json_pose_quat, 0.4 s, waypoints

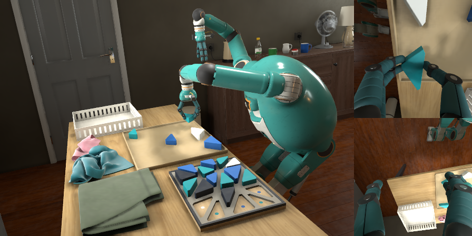R 299 -400 1093, 0 0 -100, 0 100 0, 126, tips 0 -75 146, 12 74 147, -12 74 147. L 445 -131 832, 1 0 -100, 99 10 1, 36, tips 0 28 145, 12 -24 146, -12 -26 147. Base. Camera 717 1387 1361, -13 -94 -33, -98 16 -9
{"right": {"position": [0.299, -0.400, 1.093], "rotation": [0.000, 0.001, 1.000, 0.000], "gripper": 0.126, "thumb": [0.000, -0.075, 0.146], "index": [0.012, 0.074, 0.147], "middle": [-0.012, 0.074, 0.147]}, "left": {"position": [0.445, -0.131, 0.832], "rotation": [0.003, 0.670, 0.742, 0.001], "gripper": 0.036, "thumb": [0.000, 0.028, 0.145], "index": [0.012, -0.024, 0.146], "middle": [-0.012, -0.026, 0.147]}, "base": [0.000, 0.000, 0.000]}

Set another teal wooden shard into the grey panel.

{"left": {"position": [0.445, -0.128, 0.836], "gripper": 0.021, "thumb": [0.000, 0.019, 0.143], "index": [0.012, -0.019, 0.145], "middle": [-0.012, -0.017, 0.145]}}
